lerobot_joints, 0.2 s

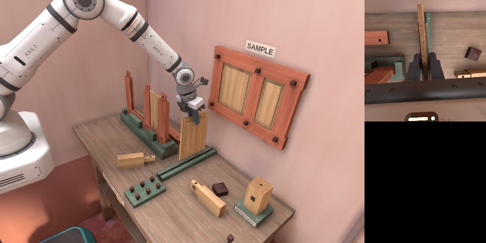R joints 17 43 91 6 28 -28, 697 -178 1000, 31 -4 -95, 10 -99 7, 16. Torso joints 608. Base. Camera 148 -809 1503, 52 68 -52, 81 -58 5
{"j1.pos": 16.5, "j2.pos": 43.1, "j3.pos": 91.1, "j4.pos": 6.2, "j5.pos": 28.0, "j6.pos": -27.8, "grip.pos": 14, "t1.pos": 607.7, "forward.pos": 0.0, "left.pos": 0.0, "turn_left.pos": 0.0}

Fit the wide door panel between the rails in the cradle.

{"j1.pos": 13.5, "j2.pos": 36.3, "j3.pos": 98.3, "j4.pos": -9.6, "j5.pos": 28.6, "j6.pos": -18.4, "grip.pos": 0, "t1.pos": 607.8, "forward.pos": -0.1, "left.pos": 0.0, "turn_left.pos": 0.0}
